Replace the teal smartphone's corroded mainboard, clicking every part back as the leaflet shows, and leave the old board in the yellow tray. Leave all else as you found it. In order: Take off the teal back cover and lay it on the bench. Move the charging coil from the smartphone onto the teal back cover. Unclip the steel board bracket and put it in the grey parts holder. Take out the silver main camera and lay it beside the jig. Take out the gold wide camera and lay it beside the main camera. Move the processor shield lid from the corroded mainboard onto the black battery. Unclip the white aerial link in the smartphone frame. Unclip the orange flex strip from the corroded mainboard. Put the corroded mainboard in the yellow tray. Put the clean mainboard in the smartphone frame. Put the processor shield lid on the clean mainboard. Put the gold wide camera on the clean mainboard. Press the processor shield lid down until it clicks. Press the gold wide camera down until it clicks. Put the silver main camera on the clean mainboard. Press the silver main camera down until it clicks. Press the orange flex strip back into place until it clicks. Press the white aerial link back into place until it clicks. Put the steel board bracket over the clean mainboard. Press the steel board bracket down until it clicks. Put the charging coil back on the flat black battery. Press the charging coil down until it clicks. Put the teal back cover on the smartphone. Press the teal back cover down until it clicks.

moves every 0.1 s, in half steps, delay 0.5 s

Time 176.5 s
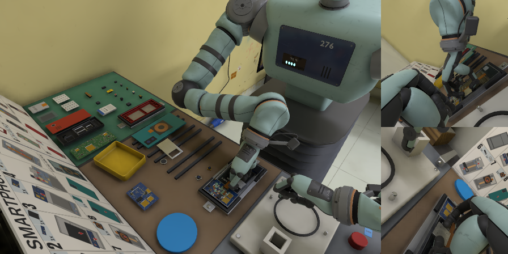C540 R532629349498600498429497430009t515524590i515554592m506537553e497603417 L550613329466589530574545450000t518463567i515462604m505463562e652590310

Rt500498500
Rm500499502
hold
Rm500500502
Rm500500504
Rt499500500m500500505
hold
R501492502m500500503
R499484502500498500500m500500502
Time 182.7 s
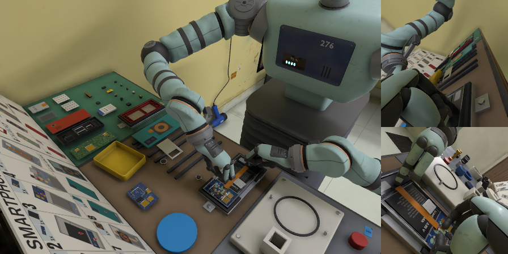C540 R517625351503600497572495431003t515528591i515550592m506536563e473581435 L542626363459589519585545472000t518463567i514459605m505463562e647613327

Li500501500
hold
R496496499
Li500502499
hold
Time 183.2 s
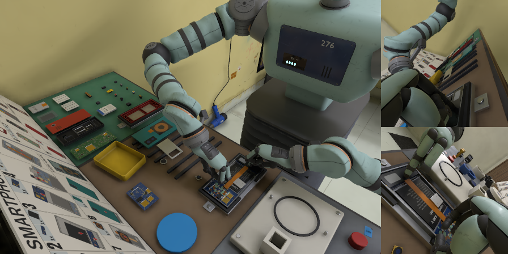C540 R516627352503600497573495431003t515528591i515550592m506536563e473582436 L542626363459589519584546472000t518463567i514458605m505463562e647613327

hold
R498504501503500503500 Li500501500
R498510501506500507500 L496522501i500503499
R500512500506500505500
R500508500
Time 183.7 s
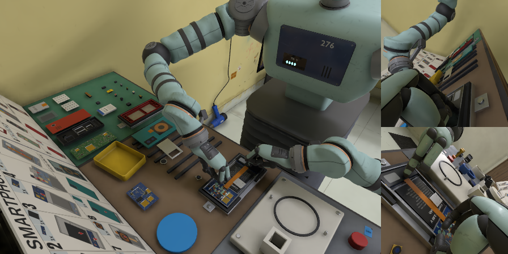C540 R516627351503600497573495431003t515528591i515550592m506536563e473582436 L542626363459589519584546472000t518463567i514458605m505463562e647613327

hold
Li500504499
R498498501
hold
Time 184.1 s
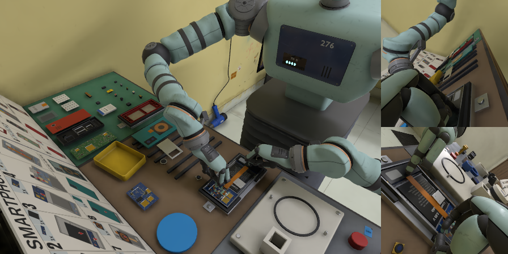C540 R516629351500600500573500431003t515528591i515550592m506536563e473582434 L542626363459589520584546472000t518463567i514458605m505463562e647613327

Rt500503500i500497500
Rt500505500i500495500 Li500502499
Rt500505500
Rt500499500i501495500
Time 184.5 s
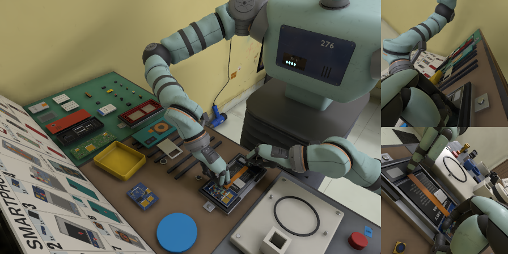C540 R516629351500600500573500431003t515528591i515550592m506536563e473582434 L542626363459589519584546472000t518463567i514459605m505463562e647613327

Rt500500499i500499500
Rt501505497i501496497m500500499
Rt501513492i502490492m500500497
Rt503520487i504484487
Rt503521485i504483486m500500497
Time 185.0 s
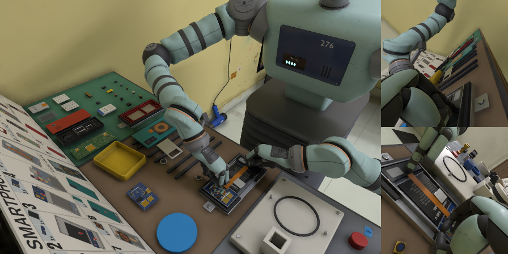C540 R516629351500600500573500431000t515531591i515547592m506536563e473582434 L541626363459589519584545472000t518463567i514460604m505463562e647613327

Ri504482486m500500497 Li500501500
Rt503521485
Rt503520486i504483487m500500497
Rt502516489i503487490
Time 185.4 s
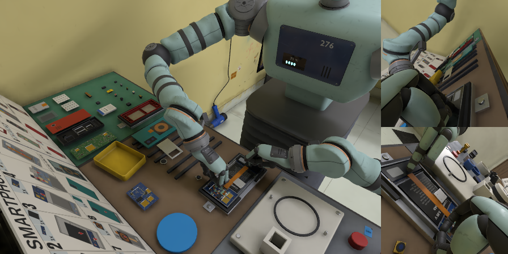C540 R516629351500600500573500431000t515531590i516544591m506537562e473582434 L541626363459589519585545472000t518463567i514460604m505463562e647613327

R500498500t501513492i502490493m500500497
R500496500t501510494i502492495
Rt501509495i501494496m500500498
R500494500t501507496i501495497m500501498
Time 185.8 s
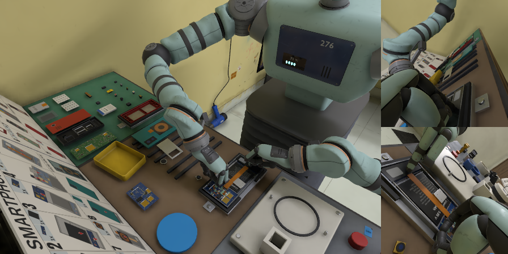C540 R516629351500600500572500431000t515531591i516544591m506537558e473582434 L542626363459589519585545472000t518463567i514460605m505463562e647613327

Li500502499
R500494500t500506497i501496498
Rt500505497i501497498
Li500501500
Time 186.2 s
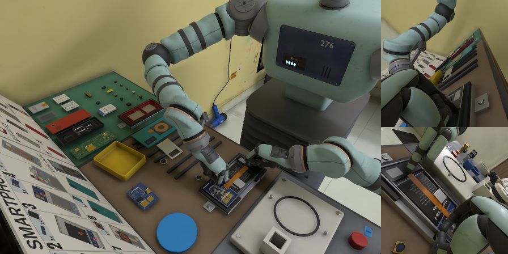C540 R516629351500600500573500431000t515531591i516544591m506537554e473582434 L542626363459589519584545472000t518463567i514459605m505463562e647613327

hold
Ri500497498
Rt500504498 Li500501499
hold
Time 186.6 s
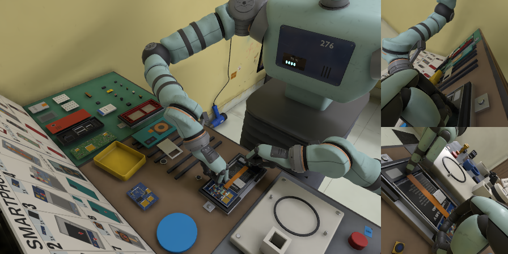C540 R516629351500600500573500431000t515531591i516544592m506538553e473582434 L541626363459589519585545472000t518463567i514460604m505463562e647613327

Rt500502499i500499499
Rt501500500i501500500 Li500500499
Rt500499500i500501500
Rt500498500i500502500
Rt500497500i500503500 Li500499500
Rt500496500i499506500m500499503
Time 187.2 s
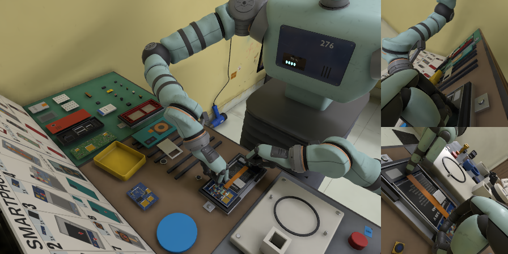C540 R516629351500600500573500431000t515531591i516544591m506538553e473582434 L541626363459589519585545472000t518463567i514460604m505463562e647613327

Rt500498499m500500505 Li500498500
hold
Rt500501500m499500505 Li499497500
Rm499500504
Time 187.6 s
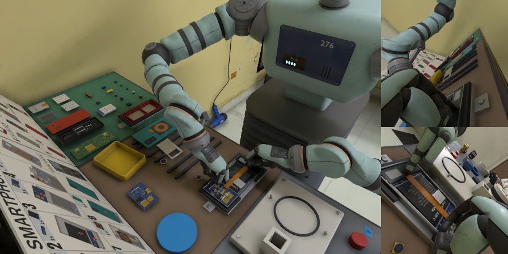C540 R516629351500600500573500431000t515530591i516545591m506538553e473582434 L542626363459589519585545472000t518463567i514460604m505463562e647613327

Rm500499504 Li499497500
Li499496501
hold
Rm500500501 Li499496501
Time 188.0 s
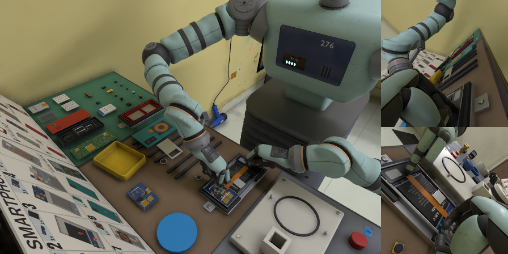C540 R516629351500600500573500431004t515527590i515550591m506537558e473582434 L542626363459589519585545472000t518463567i514459605m505463562e647613327

Li499496501
Li499495501
hold
R499500502
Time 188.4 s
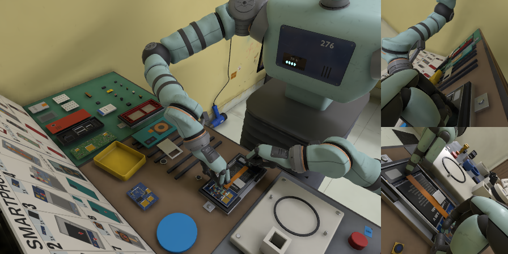C540 R516629351500600500573500431003t515528591i515551591m506536562e473582434 L542626363459589519585545472000t518463567i514459605m505463562e647613327

Li499495501
Li499494501
Li499494501
Li499494501
R500498500t500497499i500503500 Li499494501
R500492500
R500488500 Li499493501
R511490488498500499500t500499500 Li499493501
R523494479496500495500
R526496476496500495500
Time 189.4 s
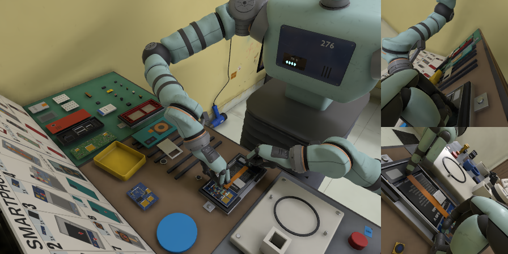C540 R516629351500600500573500431003t515528591i515551591m505536562e473582434 L542626363459589519585545472000t518463567i514458605m505463562e647613327

R523498479494500495500 Li499493501
R513500488 Li499493501
Li499493501
Li499493501
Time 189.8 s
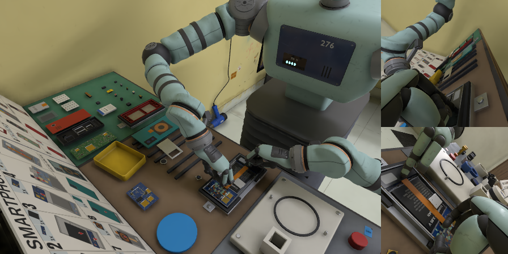C540 R518627349501600499573499431007t515525590i515554591m505536562e473581433 L542626363459589519585545472000t518463567i514458605m505463562e647613327

Li499492501
hold
R498506501502500501500
R499512502503500503500
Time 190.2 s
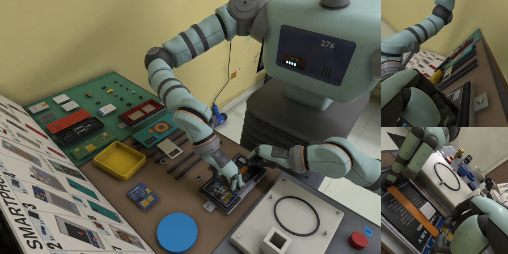C540 R522627345504600496573495431007t515526590i515554591m505536562e475583429 L542626363459589519585545472000t518463567i514458605m505463562e647613327

R499512502
R499508502
hold
hold
R498500501 Li498492501
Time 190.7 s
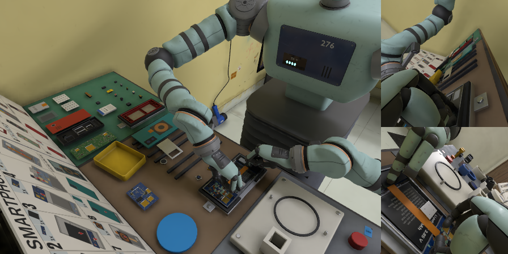C540 R522628345502600498573497431007t515526590i515554591m505536562e476583429 L542626363459589519585545472000t518463567i514458605m505463562e647613327

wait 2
Rt500502500i500497500 Li498492501
Rt500505500i500495500
Li498491501
Ri500496500
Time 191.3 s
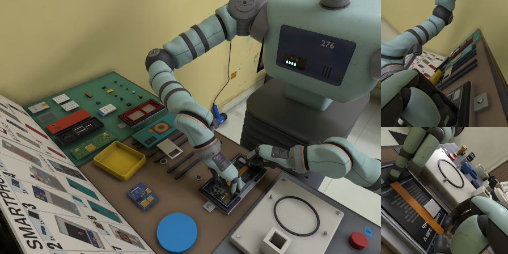C540 R523630345502600498573497431007t515526590i515554591m505536562e476584428 L542626363459589519585545472000t518463567i514458605m505463562e647613327

Rt500501499i501497498
Ri501496498m500500499
Rt500503498i501496498m500500498
hold
Rm500500498
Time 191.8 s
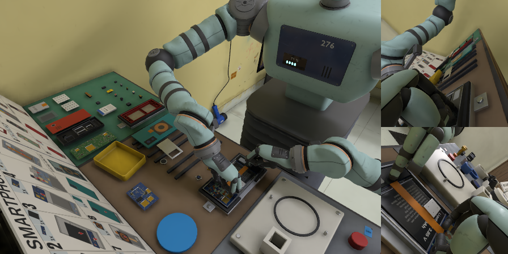C540 R523630345502600498573497431002t515529590i515550592m505536562e476584428 L542626363459589519585545472000t518463567i514458605m505463562e647613327

Rt500504498i500495498
Rt501505498m500500498
Rt501506498i501494498
R497498503i501493497
Rt501507497m500500499
R498496501t501508496i502492496
Ri502491496m500500498 Li499492501
Rt501510495i502490495
hold
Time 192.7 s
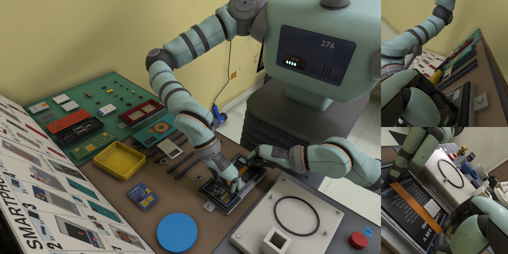C540 R523629345502600498573497431001t515529590i515549592m506536559e476584428 L542626363459589519585545472000t518463567i514457605m505463562e647613327

Rt501511494i501489494m500501498
Rt501512494i502488493
Rt501510495i502490494m500500498
R496496501m500500498
Rt501508495i502491495
Rt500507496i499492495m500501498
hold
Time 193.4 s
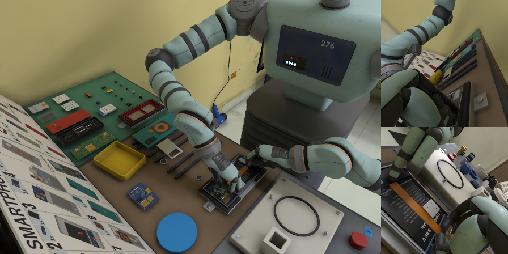C540 R523629345502600498573497431001t515529591i515549592m506537555e476584428 L542626363459589519585545472000t518463567i514457605m505463562e647613327

Ri500493496
Rt501507497i501494497
hold
Rt502510496i502492496
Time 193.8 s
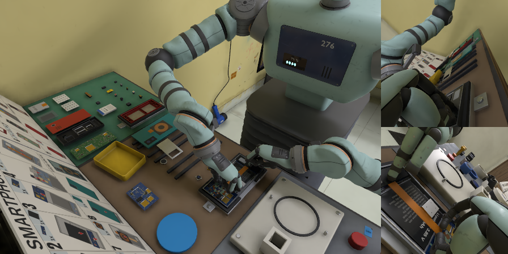C540 R522629345502600498573497431001t515529591i518548592m506537554e476584428 L542626363459589519584545472000t518463567i514457605m505463562e647613327

Rt502509496
Rt502508496i501493496
Rt501507497i500494497 Li498493501
Rt501506497
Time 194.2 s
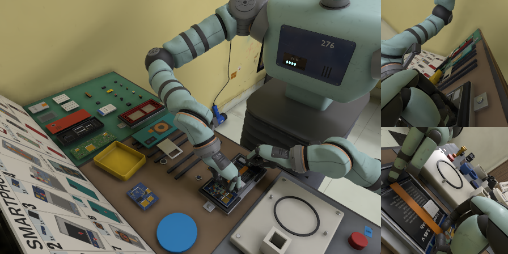C540 R522629346502600498573497431002t514528591i515548592m506538553e476584429 L542626363459589519585545472000t518463567i514457605m505463562e647612327

R499500502i501495497
Ri501495498
hold
Rt501505498
Ri500496498
Rm500500501
hold
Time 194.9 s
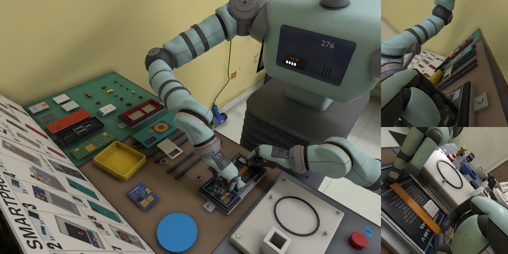C540 R522629346502600498573497431002t515528591i515548592m506538553e476583428 L542626363459589519585545472000t518463567i514457605m505463562e647613327

Rt501504498i500497498
Rt500501499i500499499m500500499 Li499493501
Rt500499500i500501500m500500499
Rt500498500
Rt500497500i500502500
Rt500497500i499503500
Rt500497500i499505500m500500502
Rt500499500m500499505
Ri500502500
Rt500501500m500500505
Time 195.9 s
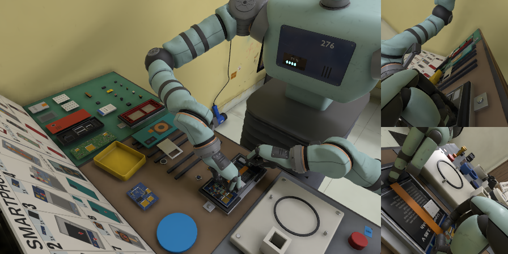C540 R522629346502600498573497431004t514527591i515549592m506538553e476584429 L542626363459589519584545472000t518463567i514457605m505463562e647613327

Rm500500505
hold
Rm500499503
hold
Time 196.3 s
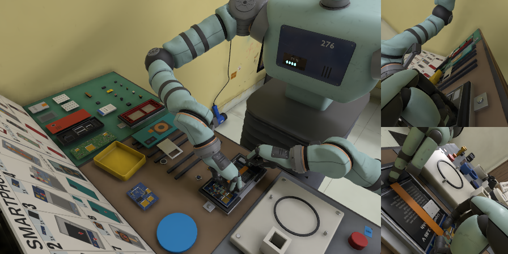C540 R522629346502600498573497431008t514525590i515554592m506537556e476584429 L542626363459589519584545472000t518463567i514457605m505463562e647613327

R498496501
R498492501
R498486501 Li499493501
R499484502
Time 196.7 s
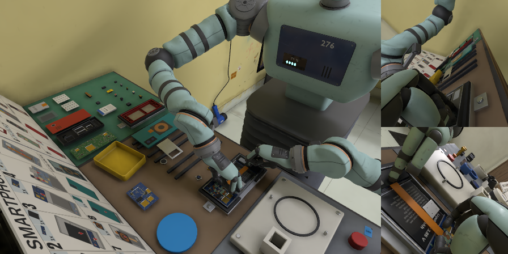C540 R522629346502600498573497431007t514525590i515554592m506537561e476584429 L542626363459589519584545472000t518463567i514457605m505463562e647613327

R499490502
hold
hold
R491496490i500499500 L494516502
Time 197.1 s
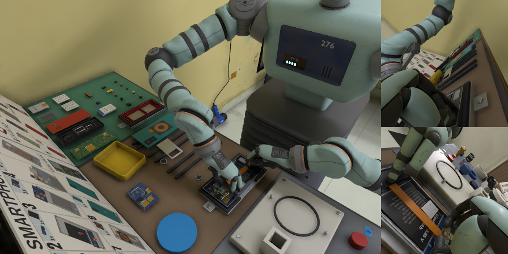C540 R522628345502600498573497431007t514525590i515554592m506536562e476583428 L542626363459589519584545472000t518463567i514457605m505463562e647613327

R484492480t500502499i500497499m500500499 L494514502
R481490476t500501500i500497500m499500500 L494510502
R484490480t500501499i500498499 L494508502i499493501
R488492489t501504498i501496498m500500499 L496504501i499493501
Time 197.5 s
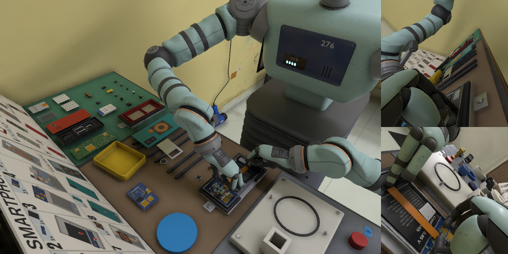C540 R522626346502600498573497431007t514525590i515554592m506536562e475582428 L542626363459589519584545472000t518463567i514457605m505463562e647613327

R495496497500500500500t500499500i500499500m500500501 L496502501i499493501
Rt500501500i500497499m500501500 L497498503
Rt500500501i500502501m500501501 L499496502
Ri500499500 L501494502
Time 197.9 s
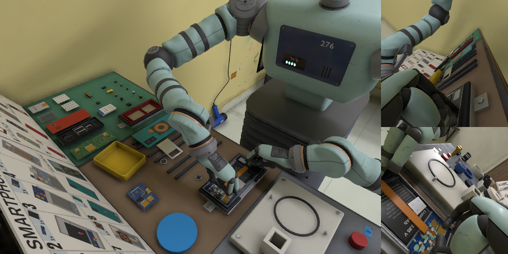C540 R519625341502600498573497432005t514526590i515551592m505536562e476581426 L542626363459589519585545472000t518463567i514458605m505463562e647613327

Ri500502501m500500501 L500490500i499496500
L504478493500502500500i500501500
L507468479500504500500i501503499
L514470454500510500500i501503499
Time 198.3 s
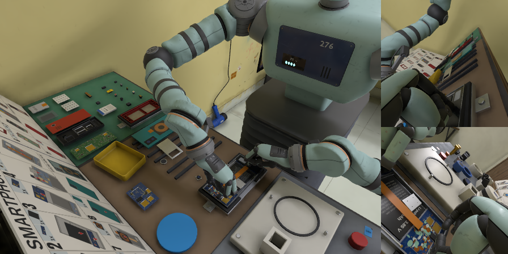C540 R518624340502600498573497432003t515527590i515549591m505536562e476581424 L541626363460590519585544472000t518463567i514457605m505463562e647613327

L521476429500516500500i500503499e525414435
L524476416500518500500e527408440
L523474414500518500500i500501500e523420458
L522476417500518500500e516446477
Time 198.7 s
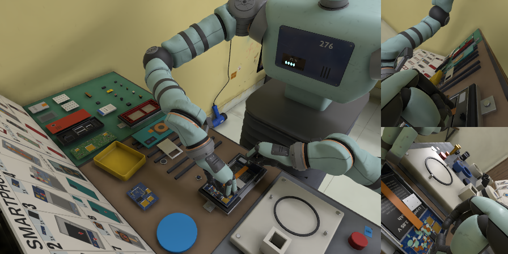C540 R518624340502600498573497431003t515528590i515551592m505537562e476580425 L542623361460590519585544471000t518463567i514457606m505463562e646611325

L522476425500518500500
L518480441502514499500
L511484457502510499500
L507492479500506500500
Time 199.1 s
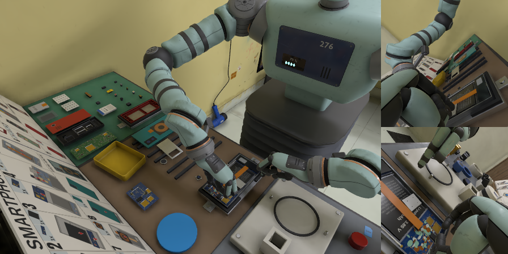C540 R518624340502600498573497431003t515528590i515551592m505537562e476581425 L547617343463590524580544460000t518463567i514460605m505463562e653591311

hold
hold
hold
hold
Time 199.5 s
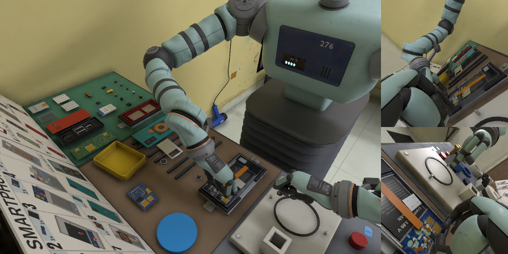C540 R518624340502600498573497431003t515528590i515551592m505537562e476580425 L550613330466590528576544452000t518463567i515460605m505463562e654586309

hold
R503498503
hold
R501496504
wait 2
R501510502
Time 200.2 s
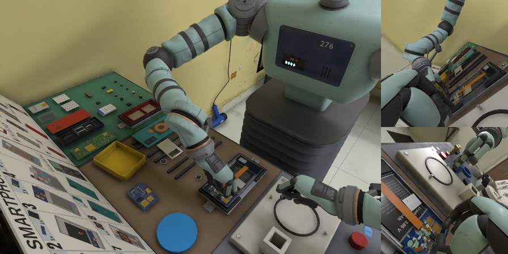C540 R518625340502600498573497431003t515528590i515551592m505537562e476581425 L551613328466590528575544451000t518463567i515460605m505463562e654585309

R501520502 L501496502
R501518504
R501514502
R501510502
R499506502
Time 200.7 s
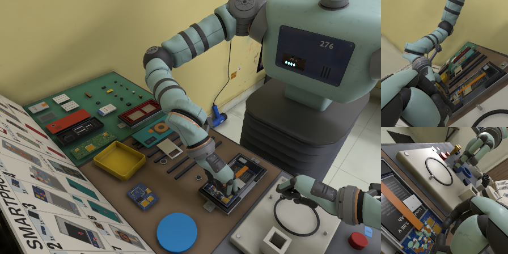C540 R519624340502600498573497432003t515528590i515551592m505537562e476580425 L551613328466590528575544451000t518463567i515460605m505463562e654585309

R499502502
hold
hold
Rt500505500i500496500
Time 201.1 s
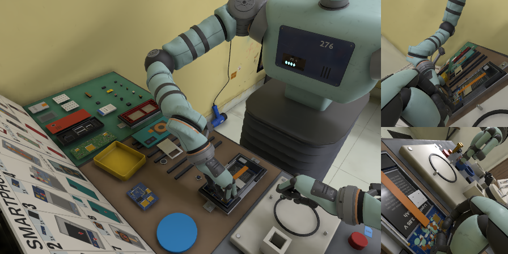C540 R519629340502600498573497432003t515528590i515551592m505537562e477583425 L551613328466590528575544451000t518463567i515460605m505463562e654585309

hold
R501500504i500496501
Rt500498501i500496501
Rt500501499i500498499m500500499
Rt501502498i501497498m500500498
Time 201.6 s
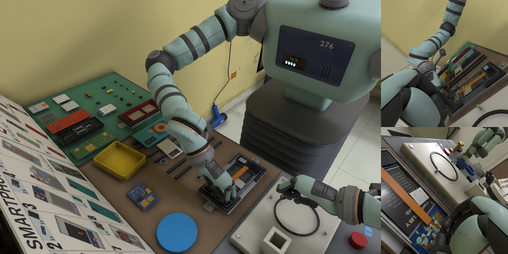C540 R519630340502600498573497432003t515528590i515551591m505537562e477584425 L551613328466590528575544451000t518463567i515460605m505463562e654585309

Rt501503498m500500497
Rt501504499i501497499
Rm500500497
Rt500504499
hold
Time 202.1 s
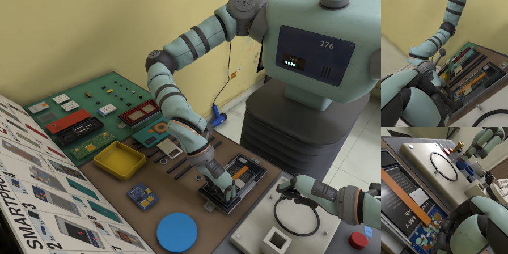C540 R519630340502600498573497431000t515531590i516547591m505537561e477584425 L551613328466590528575544451000t518463567i515460605m505463562e654585309

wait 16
R501498502499500502500
R501498502497500505500
R501494504493500506500
R501492504492500509500
R504492505489498512500t501504498i500495498m500500499
R504492505485498513500
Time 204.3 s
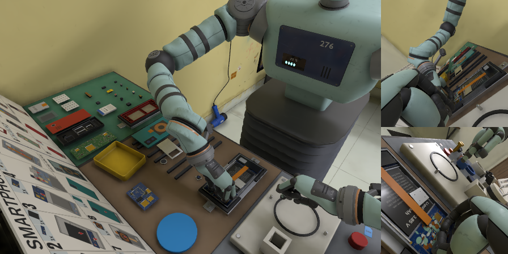C540 R519630340502600498573497431000t515531590i516548591m505537558e477584425 L551613328466590528575544451000t518463567i515460605m505463562e654585309

R502492506485500513500t501505497i501494497m500500498
R501492504487500512500t501507497
R501494502492500509500i501493496m500500498
R498496499495500504500t501508496i501492495
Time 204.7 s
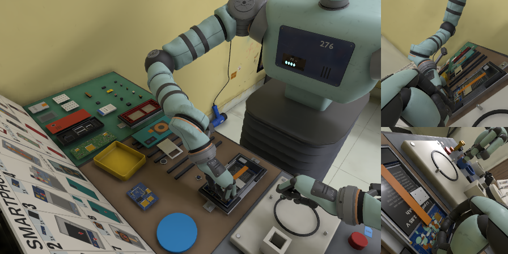C540 R518629340497600494573498431000t515531590i516548592m505537558e477583426 L551613328466590528575544451000t518463567i515460605m505463562e654585309

R495496497497500503500m500501498
R495496497
R494496495
R493496496
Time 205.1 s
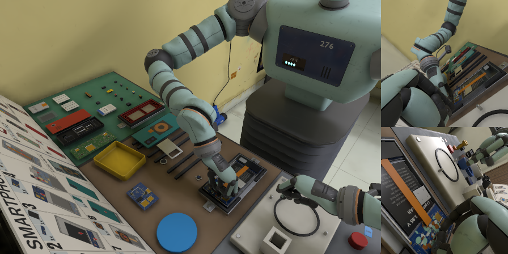C540 R519628340487598483573498432000t515531590i516547592m505537556e476584429 L551613328466590528575544451000t518463567i515460605m505463562e654585309

R494494495
R495492497501500498500
R495490497507500494500
R496488499508500491500
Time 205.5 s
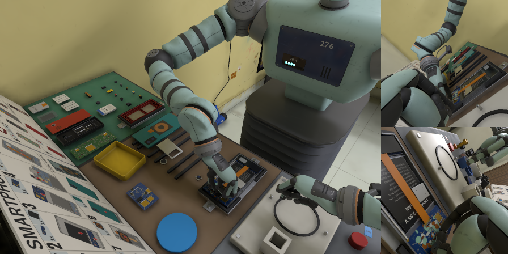C540 R518628339485597481573498432000t515531591i515547592m505538554e476584428 L551613328466590528575544451000t518463567i515460605m505463562e654585309

R498486499509500489500
R498486501511500488500
R501490502509500493500
R501494502
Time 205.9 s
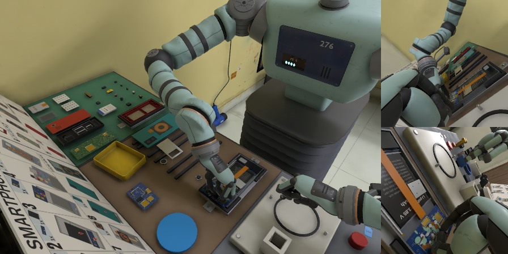C540 R516627338486597482574498432000t515531591i515547592m505538554e476583428 L551613328466590528575544451000t518463567i515460605m505463562e654585309

R501496502
hold
hold
hold
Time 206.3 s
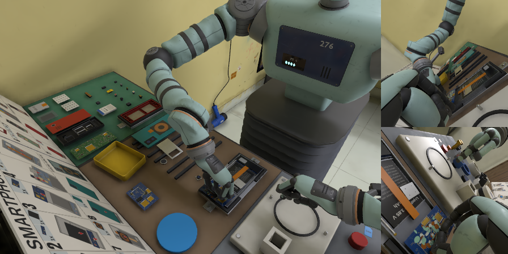C540 R516625338494599489573497432000t515531591i515547592m505538554e476581425 L551613328466590528575544451000t518463567i515460605m505463562e654585309

R501478502
R499460504
R490452509501500498500
R480454516
R459470531505500496500
